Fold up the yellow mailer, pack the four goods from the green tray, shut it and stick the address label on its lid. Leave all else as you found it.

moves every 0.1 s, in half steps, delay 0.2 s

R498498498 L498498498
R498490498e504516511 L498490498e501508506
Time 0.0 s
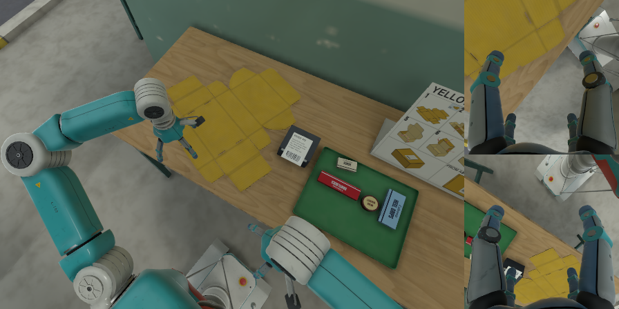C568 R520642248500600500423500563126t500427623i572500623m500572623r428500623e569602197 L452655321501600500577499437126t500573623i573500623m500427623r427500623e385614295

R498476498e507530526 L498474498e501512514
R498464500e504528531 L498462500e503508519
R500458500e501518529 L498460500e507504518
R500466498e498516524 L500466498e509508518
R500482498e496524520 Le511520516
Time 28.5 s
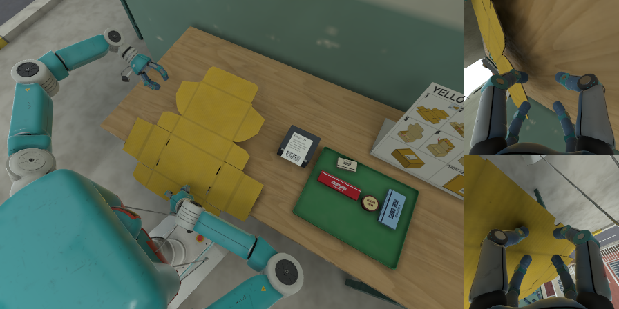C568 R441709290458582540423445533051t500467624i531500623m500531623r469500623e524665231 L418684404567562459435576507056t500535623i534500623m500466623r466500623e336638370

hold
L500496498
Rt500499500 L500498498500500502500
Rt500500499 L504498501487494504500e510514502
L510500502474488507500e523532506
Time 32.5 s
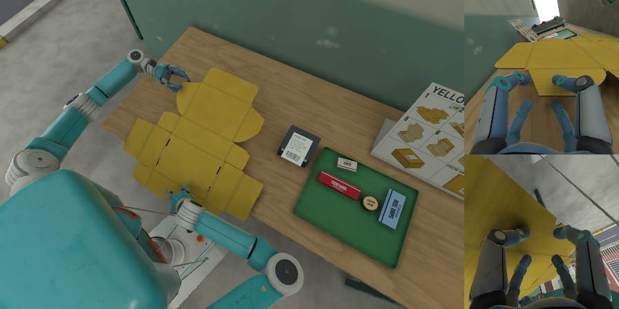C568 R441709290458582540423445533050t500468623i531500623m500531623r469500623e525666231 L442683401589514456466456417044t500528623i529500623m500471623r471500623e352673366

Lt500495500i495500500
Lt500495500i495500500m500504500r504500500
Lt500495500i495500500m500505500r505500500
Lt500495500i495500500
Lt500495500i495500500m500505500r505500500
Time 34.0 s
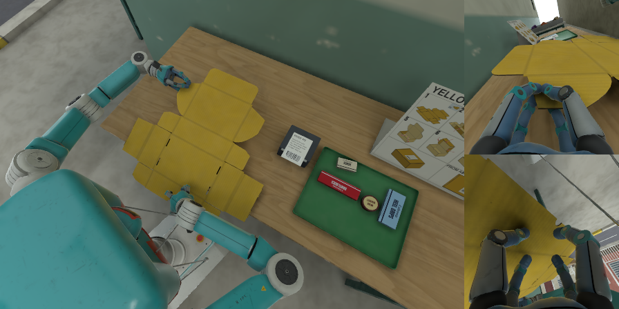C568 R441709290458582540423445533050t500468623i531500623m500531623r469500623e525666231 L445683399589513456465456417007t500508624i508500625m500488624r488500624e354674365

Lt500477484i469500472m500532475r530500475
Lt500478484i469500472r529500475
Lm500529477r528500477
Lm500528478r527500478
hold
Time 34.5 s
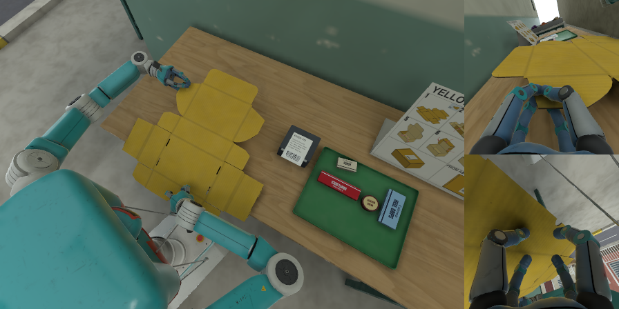C568 R441709290458582540423445533050t500468623i531500623m500531623r469500623e525666231 L445683399589513456465455417002t500506622i506500623m500491622r492500622e354674365

hold
L498500502
hold
hold
R500480500t500500501i498500500m500498500r501500500
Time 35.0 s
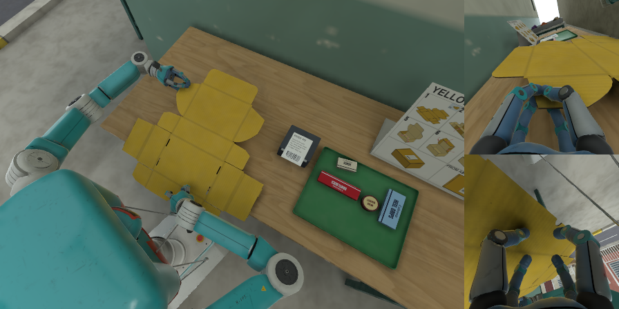C568 R441709290458582540423445533050t500468623i531500623m500531623r469500623e525665231 L445684399589513456465455417002t500506622i506500623m500491622r492500622e354674365

R500462498t500504500i495500500m500495500r505500500
R500454498502498498500t500506500
R500456500503496496500t500506499i495500500m500495500r505500500
R501462506506494491500t500506500i495500500m500495500r505500500
R500472512511492486500t500505500i495500500m500495500r505500500 L500498498
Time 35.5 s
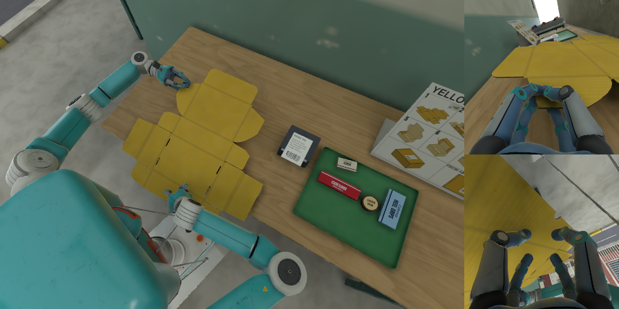C568 R441701290459582540423445532042t500472623i527500623m500527623r472500623e526661232 L445684399589513456465455417002t500506622i506500623m500491622r492500622e354674365

R499480518516490481500t500505500i495500500m500495500r505500500 L500500498502500498500
R498486522519488475500t500505500i495500500m500495500r505500500 L498502498
R500490524519486473500t500505500i495500500m500495500r505500500 L498504498502502498500
R499492526521486473500t500505500i495500500m500495500r505500500 L498504498503502496500
R499492526522486471500t500505500i495500500m500495500r505500500 L500504498503500496500
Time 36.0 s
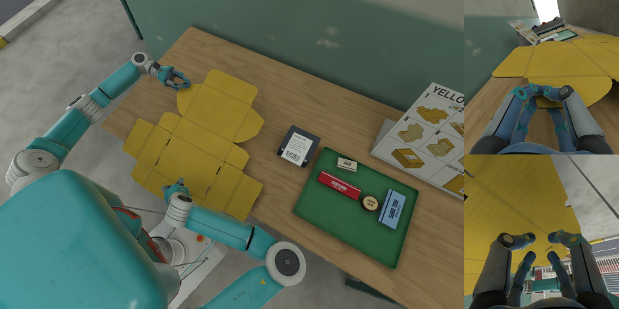C568 R442696295469582547412457518028t500480623i521500623m500521623r479500623e524654238 L445684399589513456465457417002t500506622i506500623m500491622r492500622e354674365

R499492526522486471500t500505500i495500500m500495500r505500500 L498504500503500496500
R499492526522486471500t500505500i495500500m500495500r505500500 L498504500505500497500i469501472m501528479r527501479
R500492524522486471500t500505500i494500500m500494500r505500500 L500504500
R499492526522486471500t500505500i494500500m500494500r505500500 L498506498502502498500
R499492526519486473500t500505500i494500500m500494500r506500500 L498506498505502497500i469501472m501528479r527501479
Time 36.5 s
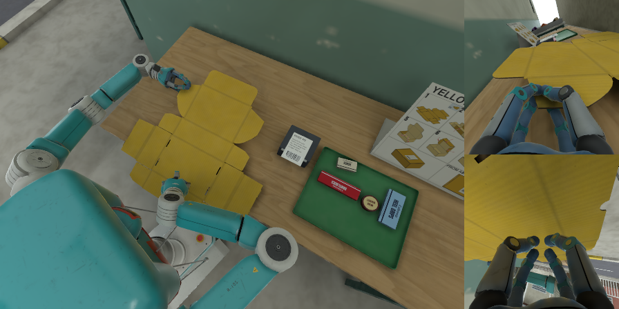C568 R443694303483578560402480498014t500487623i514500623m500514623r486500623e520649246 L445686399589511456463460416002t500506622i506500623m500491622r492500622e355675364

R502492525519486473500t500505500i494500500m500494500r506500500 L500504500505500497500i469501472m501528479r527501479
R500492524522486471500t500505500i494500500m500494500r506500500 L498504500505500497500i469501472m501528479r526501479
R499494526522486471500t500505499i494500499m500494499r506500499 L498504498i469501472m501528479r526501479
R501492527522486471500t500504498i493500497m500494497r506500497e482480519 L498504498503500496500i469501472m501528479r526501479
R500492524522486471500t500506496i491500495m500491495r509500495 L500502498i469501472m501528479r526501479
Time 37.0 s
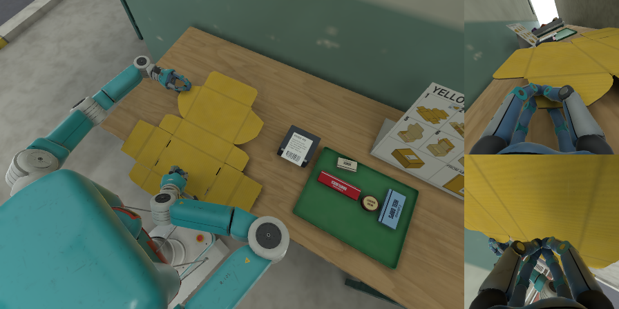C568 R443693311494568573402509483002t500493624i508500625m500508625r491500625e515645252 L445688399589510456462463415002t500506622i506500623m500491622r492500622e356676364

R499492526521488473500t500506497i491500495 Li469501472m501528478r526501479
R496498532519488475500m500492496r508500496 Lt501479485i469501472m502528478r526502479
R492506541516488479500 L498496500t501479485i469501472m502528478r526502479
R484520556511492486500 Lt501479485i469501472m502528479r526502479
R476532565505498493500 Lt501479485i469502472m502528479r526502479
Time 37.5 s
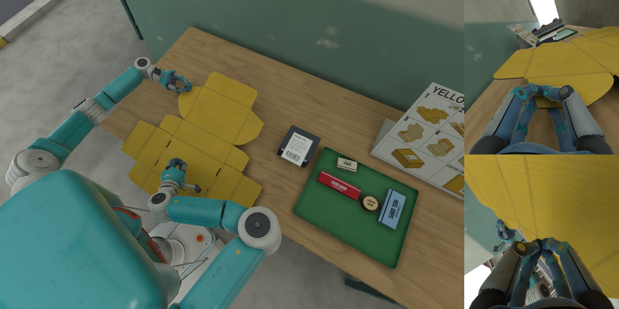C568 R443692320499554584410537476000t500494624i507500624m500507624r492500624e511641257 L445689399589509456462464415002t500506622i506500623m500491622r492500622e356677364

R477538559i492500496 Lt501479485i469502471m502528478r526502479
R481538545t500505497 Lt501479485i469502471m502528478r526502479
R489532524r507500496 Lt501479485i469502471m502528478r526502479
R495526507 Lt501479485i469502472m502528479r526502480
R498526500m500493496 Lt501479485i469502471m502528478r526502479
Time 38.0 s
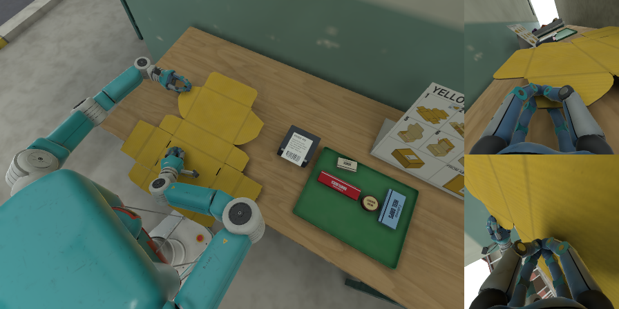C568 R438701334500551586413542475000t500494624i507500624m500507624r492500624e501647263 L445689399589509456462464415002t500506622i506500623m500491622r492500622e356677364

R498528498t500505497i493500496 Lt501479485i469502472m502528479r526502479
Rt500505497i494500496 Lt501479485i469502471m502527479r527502479
R497516495t500505497i496500497 Lt501480485i469502471m502527479r527502478
Rt500505497m500492496 Lt501480485i469502471m502527479r527502479
Lt501480485i469502471m502527479r527502479
Rt500505497i498500498m500492496 L498488500500502498500t501480485i469502471m502527479r527502479
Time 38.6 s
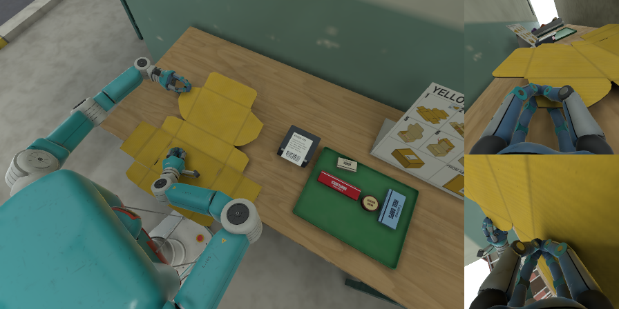C568 R438705335500550587413543476002t500492624i504500623m500508625r493500624e500651263 L445689399589510456461464415002t500506622i506500623m500491622r492500622e356677364

Rt500504497m500493496 L491458484506504491500t501480485i469502471m502527479r527502479
L482430466513504482500t501480485i469502471m502527479r527502479
Ri499500498 L477426457520504477500t501479485i468502471m502526480r527502478
L478436455524506478500t501479485i468502471m502526480r528502478e449502491
Rt500504498m500493496 L478446453526506478500t501479485i468502471m502525481r528502478
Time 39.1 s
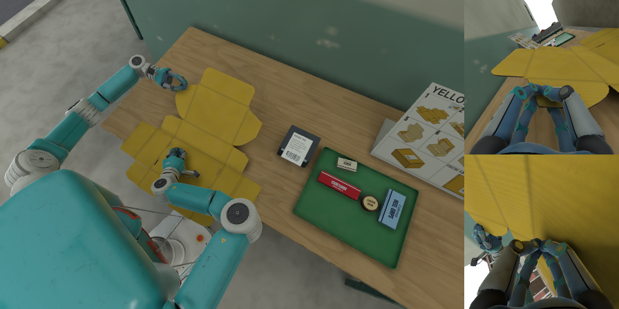C568 R438705335501550586413543476004t500492623i503500623m500509624r493500624e500651263 L442680395589506455457475413001t500506622i507500623m500492622r491500622e351678363

L476452453528506479500t501479485i468502471m502525481r528502478
Rt500503498i500500498 L475458449528506479500t501479485i468502470m502525481r528503478
L475462447528506479500t501479485i468502470m502525481r528503478
Rm500494496 L474468444528504481500t501479485i468502470m502525481r528503478
Rt500503498r507500497 L474472440530504483500t501479485i468502470m502525481r528503478
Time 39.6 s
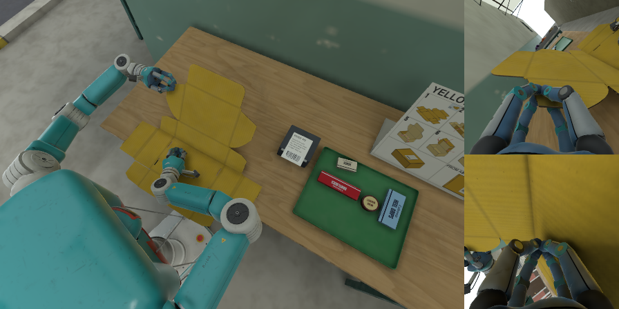C568 R438705335501551586413543476004t500492623i503500622m500509624r493500624e500651263 L435666383588501453453511412001t500506622i507500623m500492622r491500622e338679360

L473478438530504483500t501479485i468502470m502525481r528503478
Rt500502498m500494497 L473484438530504483500t501479484i468503470m502525481r528503478
Ri501500499 L473490436530504483500t501479484i467503470m502525481r528503478
L472496434531504485500t501479484i467503470m502525481r528503478e463516467
Rm500494497 L472502434531504485500t501479485i467503470m502524482r528503479e464518465
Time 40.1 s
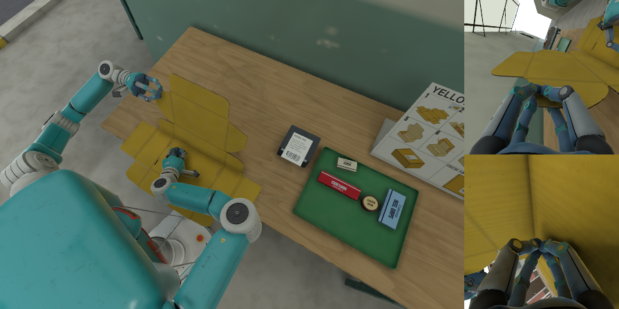C568 R438705335501551586413543475005t500491623i503500622m500509624r493500624e500651263 L427659369588500453458545421001t500506622i507500623m500492622r491500622e328683353

L474508434529504485500t501479485i467503470m502524482r528503478e468524462
L475514434529504485500t501480485i467503470m502524482r527503478
L475520434531504485500t500479485i469500474m500527478r529500477
Rm500495497 L475526436531504485500
L477532437531502487500
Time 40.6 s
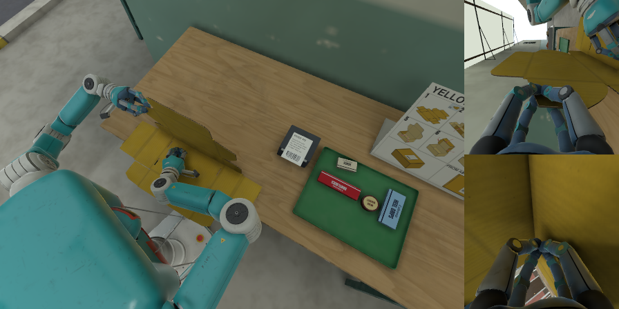C568 R438705335501551586413543475005t500491622i503500621m500509624r493500624e500651263 L418658353588499452469574440001t500506622i507500623m500492622r491500622e318688343

L481538439531502487500
L482544442531502487500
L483548446531502487500
L486548453528502489500
L499536471517502495500
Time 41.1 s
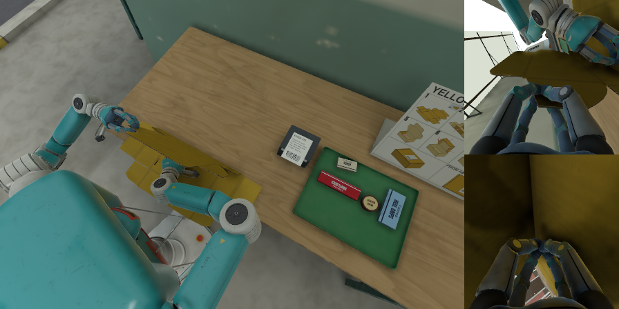C568 R438705335501551586413543475005t500491622i503500621m500509623r493500624e500651263 L409664337588498452484593467000t500506622i507500623m500493621r491500622e312697327

Rr506500496 L510522492
L514514501499500506500
L516514501
Rr506500497
R500512490
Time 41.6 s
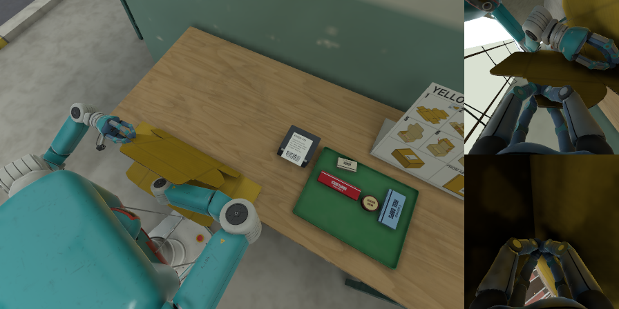C568 R438705335501551586413543475005t500491622i503500621m500509623r493500623e500651263 L406668332588498452490597479000t500506622i507500623m500493621r491500622e311701317

R514500460
R527484430501498506500m500495497e547490468
R535476429504496513500e561488454
R533474445506494521500m500496498
R528478456507492528500
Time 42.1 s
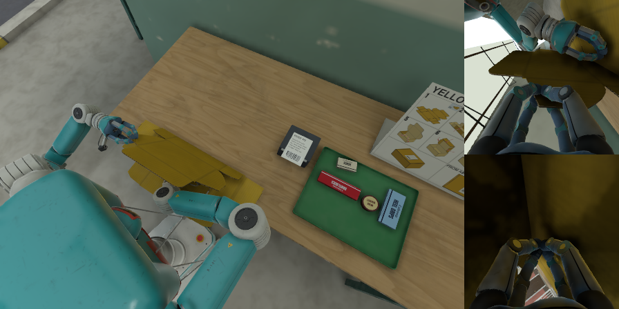C568 R442703326498551586412541474005t500491622i506500622m500509623r494500623e505650260 L407669332587499451489597479000t500506622i507500623m500493621r491500622e311702317

R529482465506492532500t500497501i502500502m500502501r502500501
R529484467506490532500
R530484467506490532500m500501500r503500500 L500508502499500504500
R536488460507490530500t500499500i499500500 L498514498504500501500
R543492453505490525500t500501500i498500500m500499500r502500499 L497518493507500497500
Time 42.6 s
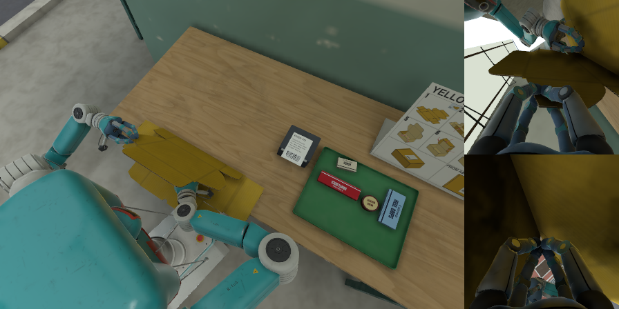C568 R449698314478542588407518469009t500489623i508500624m500511624r494500624e522652242 L407669332587499451489597479000t500506622i507500623m500493621r491500622e311701317

R553496445505494519500t500497500i497500500m500501500 L494520489511500496500
R560498438503496515500t500506495i489500492m500492493r513500491e534504382 L492522486513500496500
R565502433502496513500t500502500i497500499m500501500r501500499e525498374 L492524486513500496500
R570504430502496513500m500500501e515496364 L492524486511500496500
R570504430502496511500t500500502m500502502e502502358 L492524486511500496500
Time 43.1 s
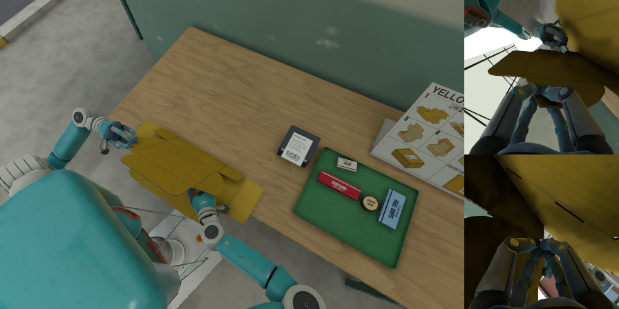C568 R463696299465533588407500463007t500489621i506500623m500510622r496500623e534656213 L406672329587500451495599490000t500506622i507500623m500493621r491500622e311703312

R568502429502496511500t500503501m500499501e485510359 L492524486511500496500
R565502433502496511500t500504500m500497500 L492524486511500496500
R563506434501496508500t500505499m500496499 L494522487509500498500
R565506435501498508500t500506499m500495499r502500499 L496518489504500501500
R568504431502498511500m500494499e442528394
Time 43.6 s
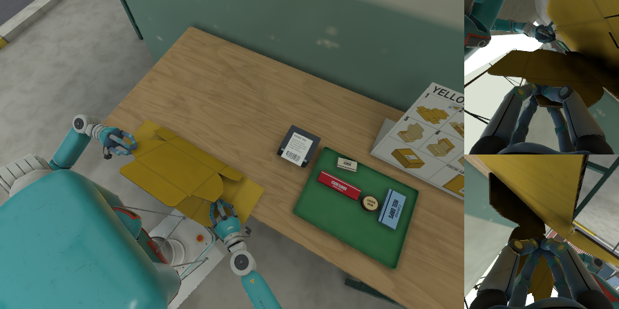C568 R481698280459529587409491460007t500490624i506500624m500511624r494500624e532657176 L403677325588499452502600502000t500506622i507500623m500493621r491500622e311706304

R570502428502496511500
R570502430504496511500t500506496i493500496m500493496r507500496
R550500450502498509500i492500496r508500496
R520498479
R502498498 Lr530500475
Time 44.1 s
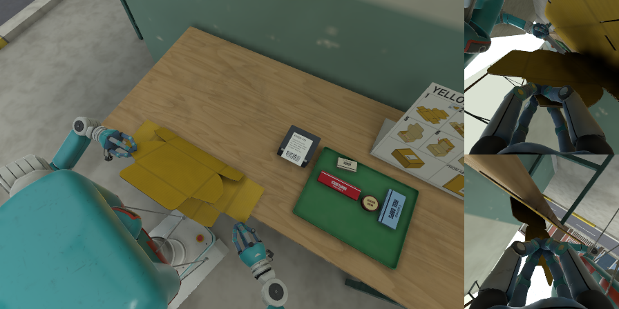C568 R499699261454524586411483457003t500492624i506500624m500509624r494500624e519661150 L403679324588499452504600505000t500506622i507500623m500493621r491500622e311706301

hold
hold
hold
hold
hold
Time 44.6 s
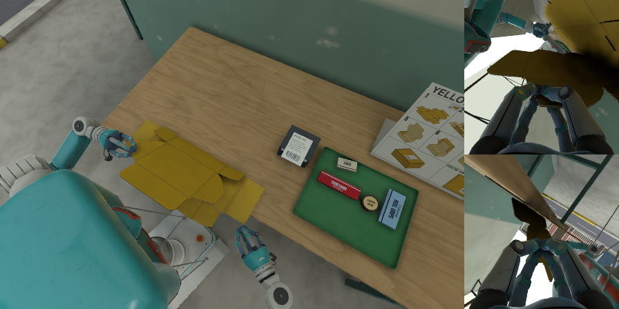C568 R500699260454523586411483457004t500492624i506500624m500509624r495500624e517660148 L403679324588499452503600505000t500506622i507500623m500493621r491500622e311706301

Rt500505497
hold
Rr507500497
hold
L502504502
R502498500r506500496 L505504505497502504500 B499500502
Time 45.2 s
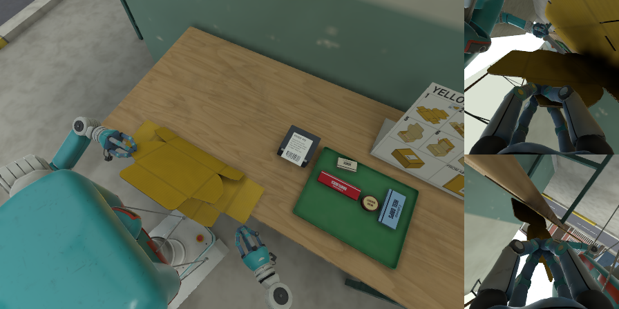C568 R500699260454523586411483457004t500491624i506500624m500509624r495500624e517660148 L403679324588499452503600505000t500506622i507500623m500493621r491500622e311706301

R506498503500502500500 L509506508 B497500505
R508498503 L511506508 B495500509
R509498504 L514504511497502504500 B493500512
R511496504500502500500i494500497 L518504513 B491500515
R514496503500504500500r506500497 L521504516497504506500 B490501518
